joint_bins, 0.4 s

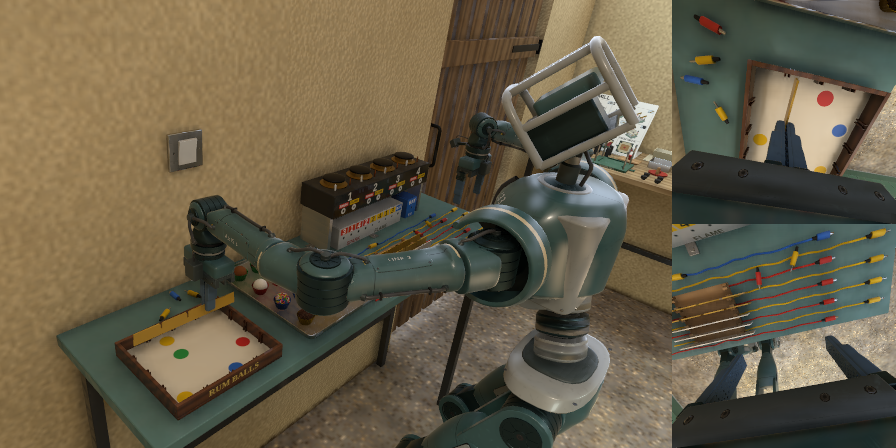R joints 96 72 -80 123 -80 103 -128, 357 -302 177, 0 -1 -100, 0 -100 1, 110. L joints 86 65 -85 68 87 -90 93, 502 505 86, 0 2 -100, -100 2 0, 1. Torso joints 376. Base. Camera -226 1010 731, 56 -69 -45, -74 -67 10

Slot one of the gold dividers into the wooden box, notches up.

128 128 128 128 128 128 128 255 133 126 112 124 135 137 130 0 127 128 128 128
